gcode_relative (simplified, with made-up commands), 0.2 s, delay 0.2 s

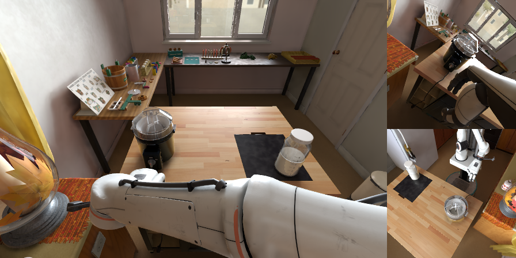R 345 325 1064, 0 -1 -100, 100 0 0, 54, tips 21 29 177, 33 104 178, 9 105 178, -14 57 93, -30 55 84. Base. Head 0 38. Camera 26 157 1637, 79 0 -61, 0 -100 0

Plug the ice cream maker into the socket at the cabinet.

G91 G1 X0.1 Y-0.8 Z-19.8 A0.0 B0.0 C0.0 S54.4
